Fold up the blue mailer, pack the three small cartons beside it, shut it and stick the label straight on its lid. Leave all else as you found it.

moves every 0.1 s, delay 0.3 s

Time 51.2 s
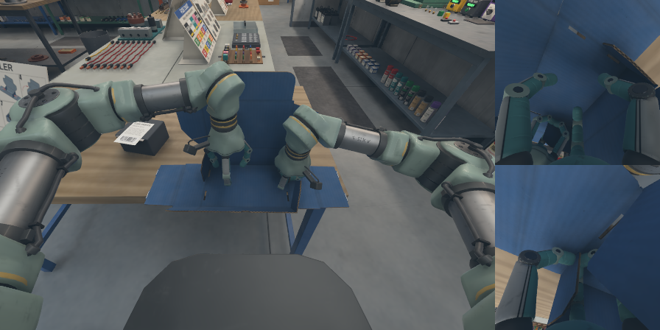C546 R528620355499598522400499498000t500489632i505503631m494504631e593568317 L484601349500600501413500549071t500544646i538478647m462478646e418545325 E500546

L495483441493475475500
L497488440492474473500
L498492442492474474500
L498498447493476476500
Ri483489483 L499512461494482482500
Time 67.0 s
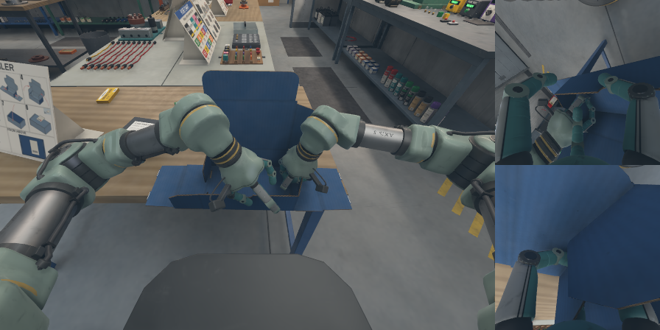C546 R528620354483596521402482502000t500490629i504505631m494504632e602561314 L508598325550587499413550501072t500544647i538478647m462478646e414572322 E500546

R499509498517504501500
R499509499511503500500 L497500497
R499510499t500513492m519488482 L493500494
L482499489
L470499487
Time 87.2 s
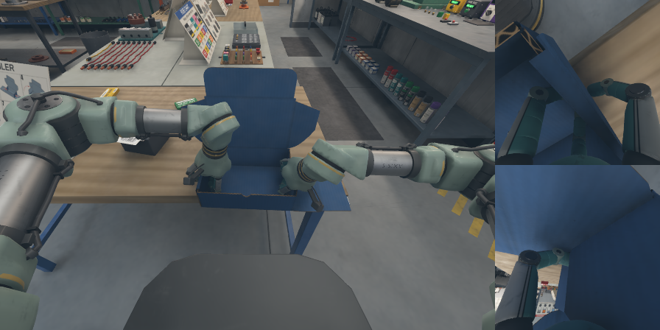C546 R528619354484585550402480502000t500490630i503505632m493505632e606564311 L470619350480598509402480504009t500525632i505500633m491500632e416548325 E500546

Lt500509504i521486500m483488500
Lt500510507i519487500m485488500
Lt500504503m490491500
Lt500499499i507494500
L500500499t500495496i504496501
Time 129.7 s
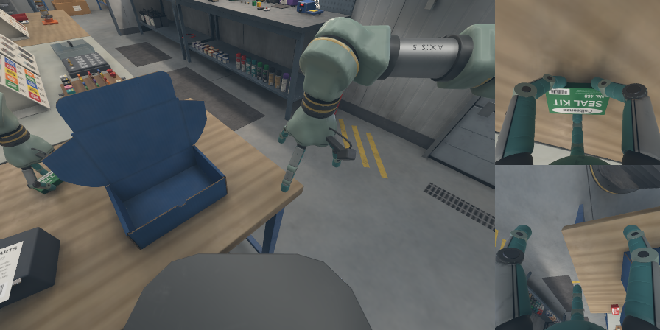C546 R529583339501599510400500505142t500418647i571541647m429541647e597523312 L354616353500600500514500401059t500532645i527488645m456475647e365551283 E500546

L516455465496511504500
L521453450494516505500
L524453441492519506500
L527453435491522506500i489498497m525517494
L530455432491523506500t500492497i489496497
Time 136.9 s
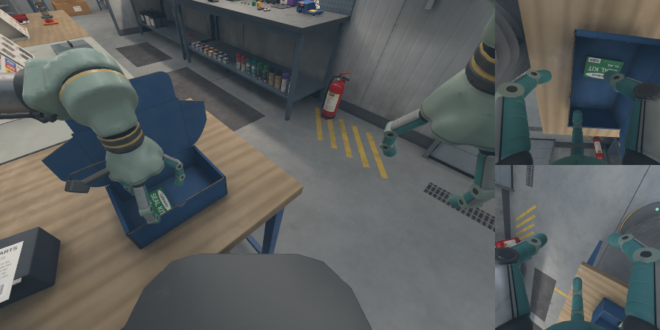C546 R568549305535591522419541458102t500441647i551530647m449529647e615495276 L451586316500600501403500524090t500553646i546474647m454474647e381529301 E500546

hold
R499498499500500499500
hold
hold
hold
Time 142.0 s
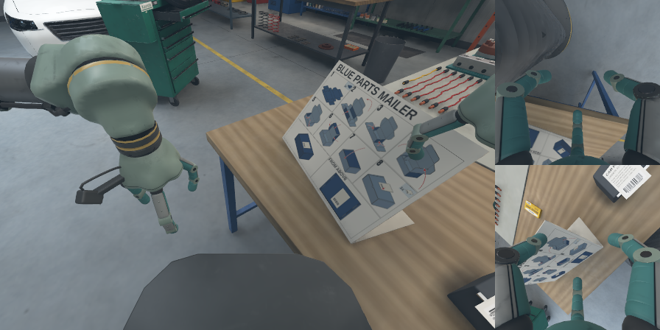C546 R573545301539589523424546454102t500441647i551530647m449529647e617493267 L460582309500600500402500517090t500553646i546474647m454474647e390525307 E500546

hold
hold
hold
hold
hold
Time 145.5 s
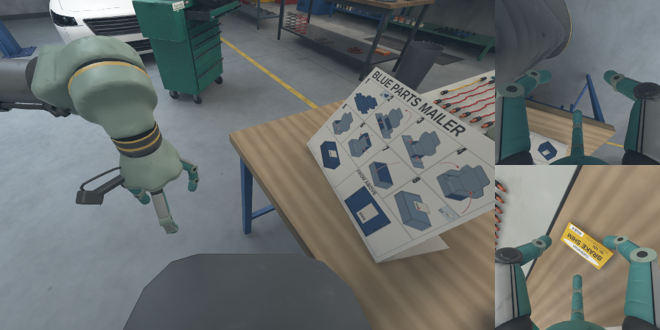C546 R669598357540590521421545457088t500448647i545526647m455526647e635539274 L460583310500600500402500517090t500553646i546474647m454474647e390526307 E500546

R499500500
hold
hold
hold
hold
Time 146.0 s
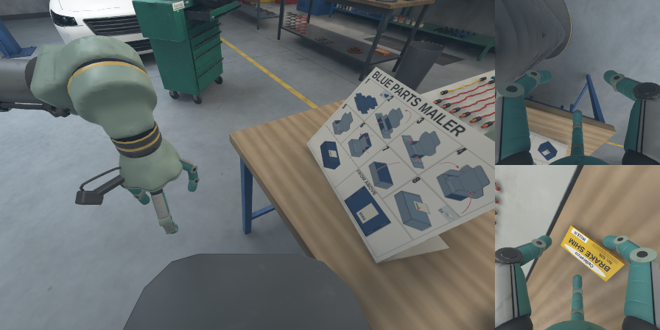C546 R672604360540589522422545458088t500448647i545526647m455526647e633542278 L460583310500600500402500517090t500553646i546474647m454474647e390526307 E500546

R498497500
hold
hold
R498497499
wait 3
R502503500
R505509502
R509516504
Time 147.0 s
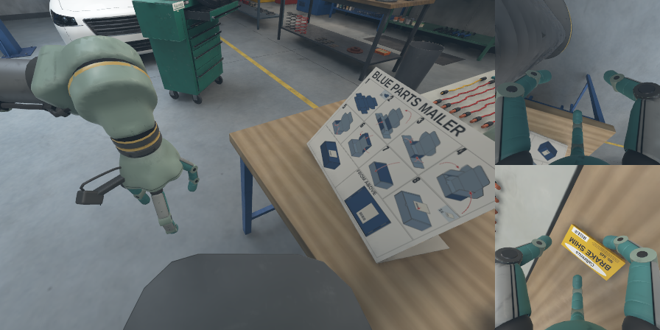C546 R672604360540589522422545458088t500448647i545526647m455526647e633542278 L460583310500600500402500517090t500553646i546474647m454474647e390526307 E500546

R510519505
R509520504
R506517502
R503513501
R500509500
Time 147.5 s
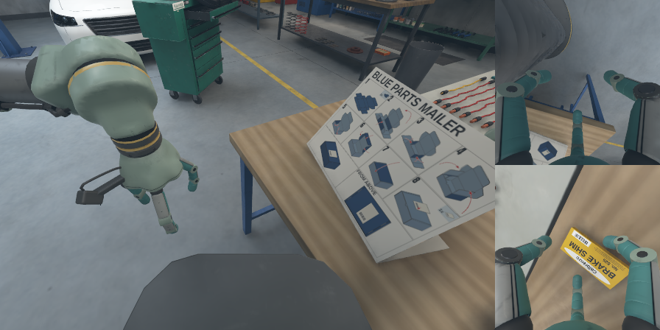C546 R674608361540589522422545458088t500448647i545526647m455526647e632544281 L460583310500600500402500517090t500553646i546474647m454474647e390526307 E500546

hold
hold
hold
hold
R498500499t500509500i493496500m507496500
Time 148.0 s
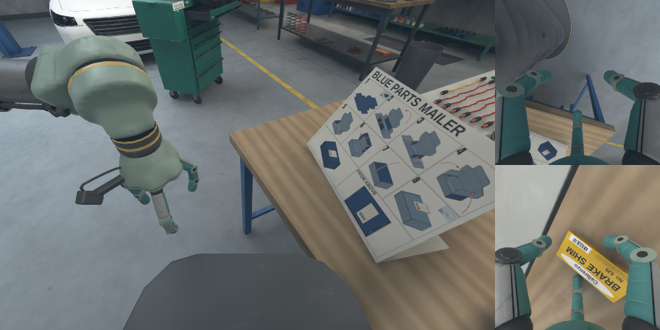C546 R676613362540589522422545458088t500448647i545526647m455526647e631547283 L460583310500600500402500517090t500553646i546474647m454474647e390526307 E500546

R497501498t500512500i489494500m511494500
R497502498t500512500
R497501497t500512500i489495500m511494500
R498501497t500512500i489495500m511494500
R498501497t500512500i489495500m511495500
R498500498t500512500i501502500m500502500
R498501498t500504500i497500499m504500499
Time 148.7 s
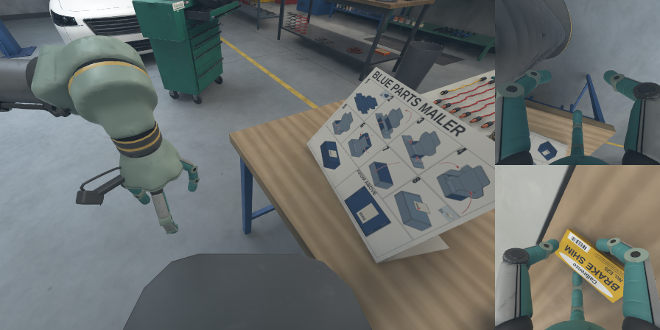C546 R675614362540589522422545457063t500461647i535519647m465520647e631547283 L460583310500600500402500517090t500553646i546474647m454474647e390526307 E500546

Rt500502498i491497497m510497497
Rt500505496i483493495m517493495
Rt500511494i476490491m524490491
R499499499i476490492m524490492
Rm524492492
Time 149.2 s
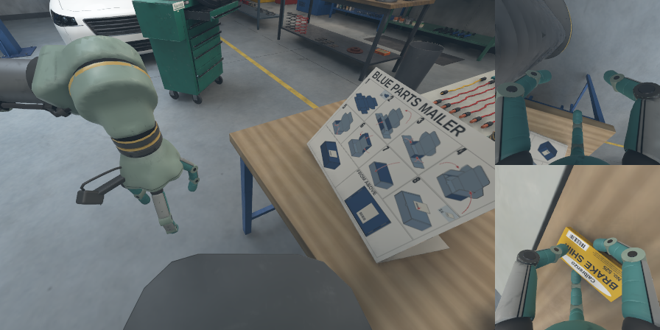C546 R675615362540589522422545458051t500475647i534516647m466516647e632548282 L460583310500600500402500517090t500553646i546474647m454474647e390526307 E500546

Rt500502500
Ri477496493
hold
hold
hold
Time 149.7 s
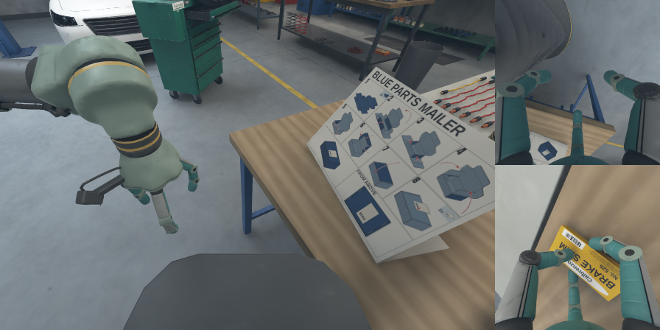C546 R675615361540589522422545458039t500485641i532509645m467510645e631548282 L460583310500600500402500517090t500553646i546474647m454474647e390526307 E500546

hold
R497492498
R495486497
R493477495e501486496
R492472494e502484495
R492471493e502484494
R493475494e502490495
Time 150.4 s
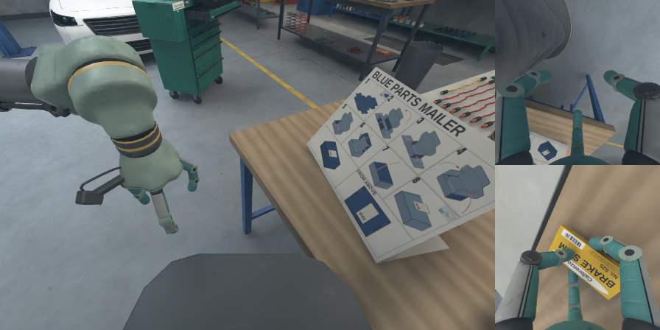C546 R674614361540589522422545458039t500486641i532509645m467509645e632547281 L460583310500600500402500517090t500553646i546474647m454474647e390526307 E500546

R494483495
hold
R498495498
hold
hold
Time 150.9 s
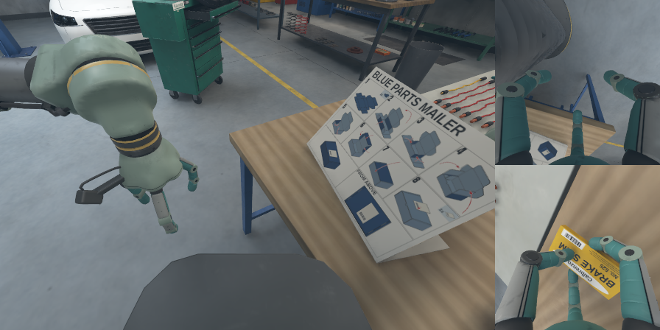C546 R672605360540589522422545458039t500486641i532509645m467509645e633542278 L460582310500600500401500517090t500553646i546474647m454474647e390526307 E500546

hold
R494488496
R489478492
R481459486
R474444480
R468432476
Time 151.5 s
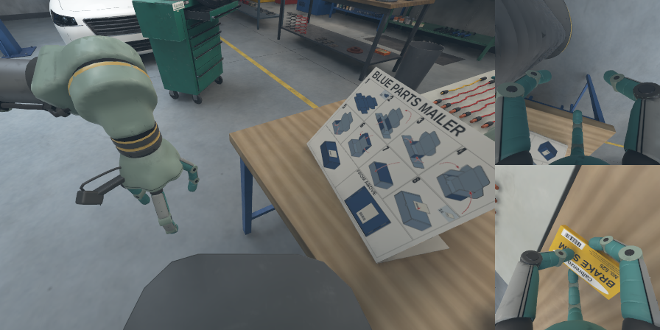C546 R671604359540589522422545458039t500486641i532509645m467509645e633542278 L460583310500600500402500517090t500553646i546474647m454474647e390526307 E500546

R466427474
R464425473
R464425473e499472484
R464425472e496468487
R463425472
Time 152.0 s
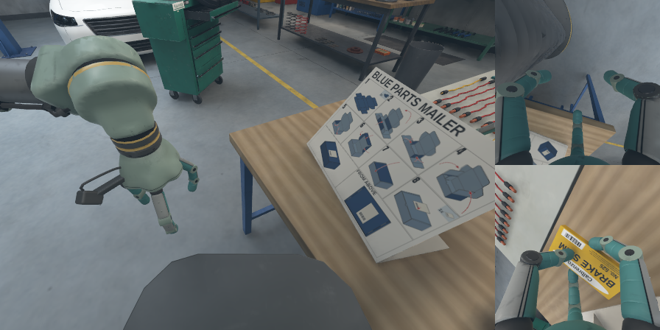C546 R661583352540589522422546458039t500486641i532509645m467509645e636535269 L460583310500600500402500517090t500553646i546474647m454474647e390526307 E500546

R461427469
R457430467
R453435464
R449441462
R444453459
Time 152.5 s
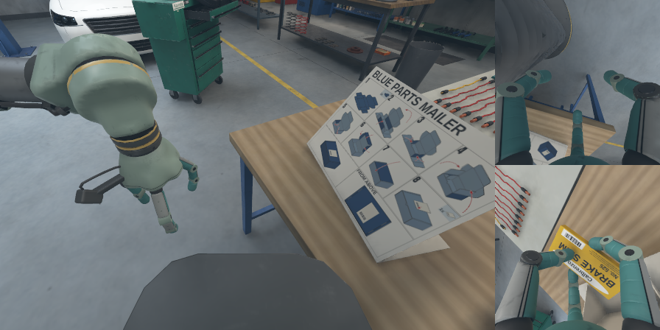C546 R648555342540589523422546458039t500486641i532509645m467509645e636524262 L460582310500600500402500517090t500553646i546474647m454474647e390525307 E500546

R438465457
R433478456
R429487455
R427494455
R426499455499500500500
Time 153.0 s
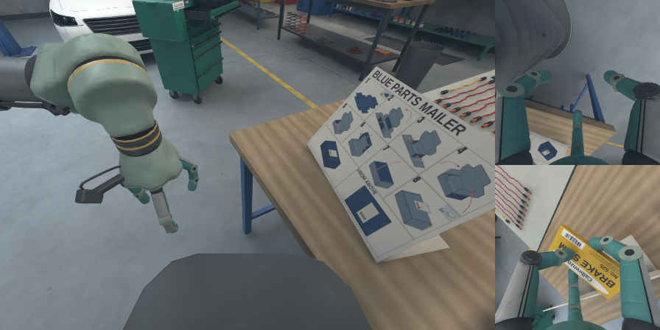C546 R628536328540589523422546458039t500486641i532509645m467509645e633512257 L460582310500600500402500517090t500553646i546474647m454474647e390525307 E500546

R427507457
R428516459
R429524462
R432529465e480490543
R443527471e479490540
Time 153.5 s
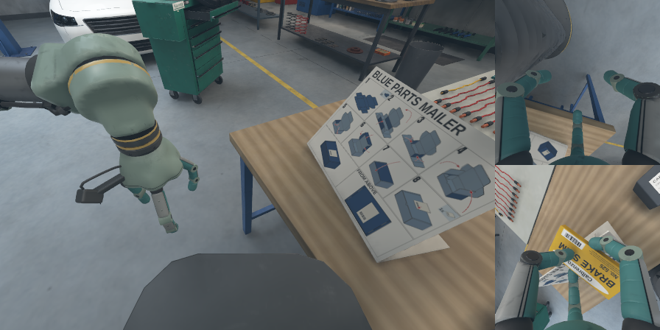C546 R601535312540589523422546458039t500486641i532509645m467509645e629505255 L460582310500600500402500517090t500553646i546474647m454474647e390525307 E500546

R456521477e480490532
R472513485e486494521
hold
hold
hold
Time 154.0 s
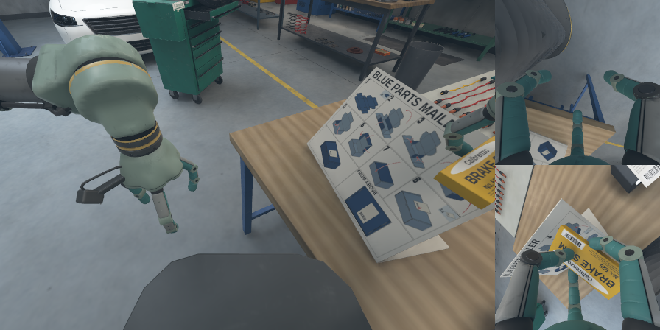C546 R579545300541588523422547458039t500486641i532509645m467509645e623501268 L460582310500600500402500517090t500553646i546474647m454474647e390525307 E500546

hold
R499499499
hold
B497499500
B492496500
B485492499
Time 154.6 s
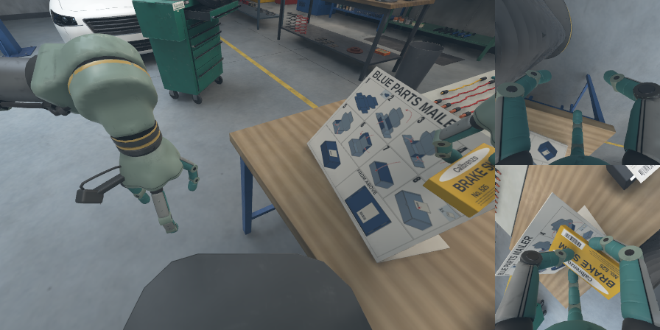C546 R576546299540589522422545457039t500486641i532509645m467509645e621500271 L460582310500600500402500517090t500553646i546474647m454474647e390525307 E500546

B479489499
B472486498
B466483498
R500499498 B461480498
B456478498
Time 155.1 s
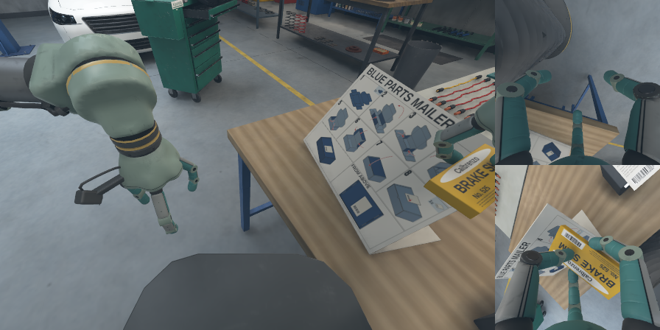C546 R576546299540589522422545457039t500486641i532509645m467509645e620500271 L460582309500600500402500517090t500553646i546474647m454474647e390525308 E500546

B451476498
B446473498
B442471497
B438469497
B436468497
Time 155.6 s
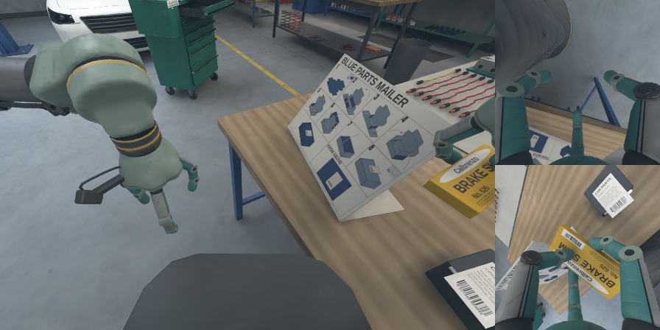C546 R576546299540589522422545457039t500486641i532509645m467509645e620500273 L460582309500600500402500517090t500553646i546474647m454474647e389525309 E500546

B433466497
B431466496
B430465496
B429465497
B429464497
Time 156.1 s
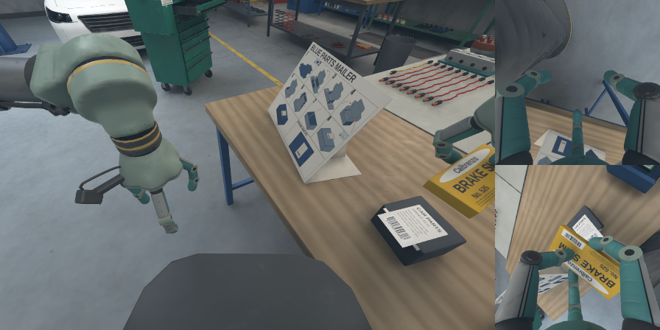C546 R576546299540589522422545457039t500486641i532509645m467509645e619500274 L460582310500600500402500517090t500553646i546474647m454474647e388525310 E500546

B429465497
B431465496
B432466497
B435467497
B437469497
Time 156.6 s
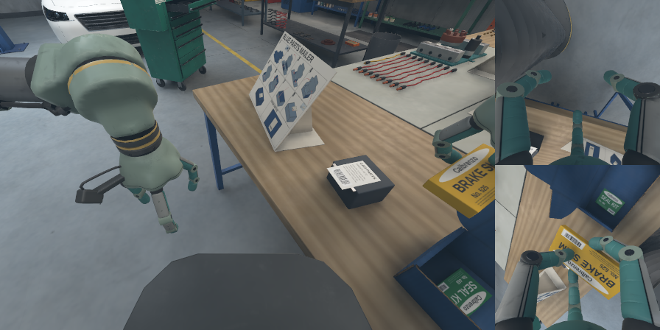C546 R576546299540589522422545457039t500486641i532509645m467509645e619500275 L460582310500600500402500517090t500553646i546474647m454474647e388525311 E500546

B441470497
B444472497
B449474498
B453477498
B459480498
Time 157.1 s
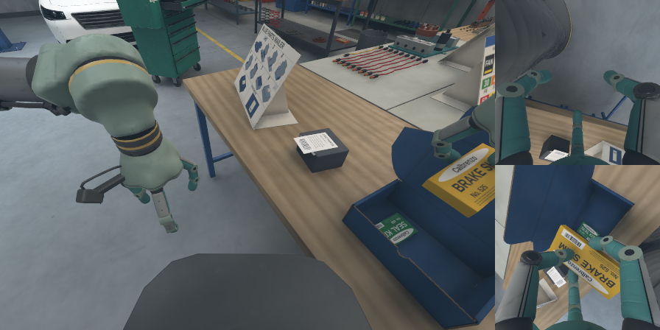C546 R576546299540589522422545457039t500486641i532509645m467509645e619500274 L460582310500600500402500517090t500553646i546474647m454474647e388526311 E500546

B464482498
B470485498
B476488499
B483491499
B489494500
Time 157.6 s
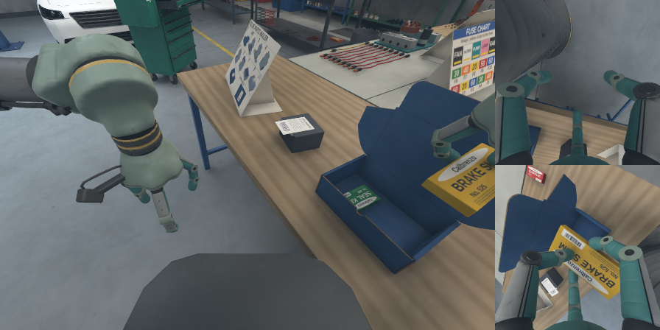C546 R576546300540589522422545457039t500486641i532509645m467509645e619500273 L460582310500600500402500517090t500553646i546474647m454474647e389526310 E500546

hold
hold
hold
hold
hold
